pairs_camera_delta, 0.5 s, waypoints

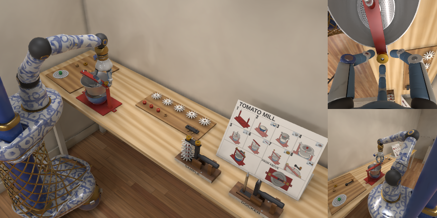R -319 -151 1772, 1 78 62, 99 -10 11, 41, tips 0 -28 147, 24 15 146, -24 14 147. Base. Camera 1987, 0 -78 -63

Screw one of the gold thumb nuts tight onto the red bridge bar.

position x=+0 y=+3 z=+2 rotation rx=+0.0 ry=+4.0 rz=+3.4 grip=-17 thumb thumb_x=+0 thumb_y=+10 thumb_z=+0 index index_x=-7 index_y=-4 index_z=+0 middle middle_x=+7 middle_y=-5 middle_z=+0 | base forward=+0 left=+0 turn_left=+0.0
